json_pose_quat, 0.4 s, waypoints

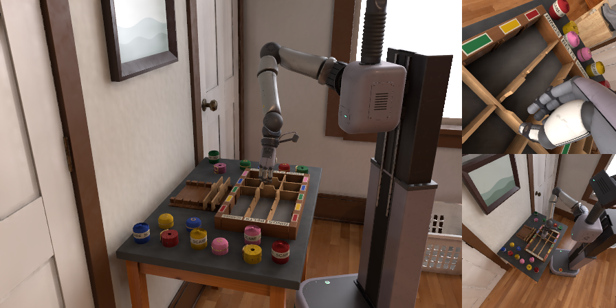R 355 -60 88, -5 -22 -97, 43 88 -22, 13, tips 13 25 104, 18 50 104, 4 51 104, -10 52 101. Base. Camera 659 1192 679, -12 -92 -36, -99 14 -2
{"arm": {"position": [0.355, -0.060, 0.088], "rotation": [0.000, -0.222, -0.969, 0.113], "gripper": 0.013, "thumb": [0.013, 0.025, 0.104], "index": [0.018, 0.050, 0.104], "middle": [0.004, 0.051, 0.104], "ring": [-0.010, 0.052, 0.101]}, "base": [0.000, 0.000, 0.000]}

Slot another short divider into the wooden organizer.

{"arm": {"position": [0.447, -0.075, 0.098], "rotation": [0.000, -0.445, -0.894, 0.051], "gripper": 0.014, "thumb": [0.013, 0.026, 0.105], "index": [0.018, 0.052, 0.105], "middle": [0.004, 0.052, 0.105], "ring": [-0.010, 0.053, 0.102]}}
